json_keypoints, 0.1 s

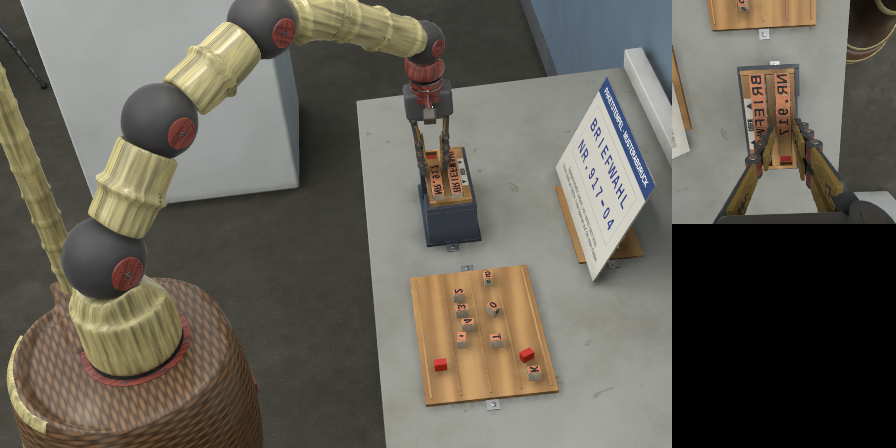R 723 261 126, 1 -1 -100, -92 38 -1, 28. Camera 6 -1232 1385, 24 73 -64, 90 -41 -13
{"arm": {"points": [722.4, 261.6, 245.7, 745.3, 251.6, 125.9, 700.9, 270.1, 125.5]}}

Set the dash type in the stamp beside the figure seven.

{"arm": {"points": [722.4, 261.2, 246.8, 749.1, 249.6, 127.0, 697.4, 271.1, 126.5]}}
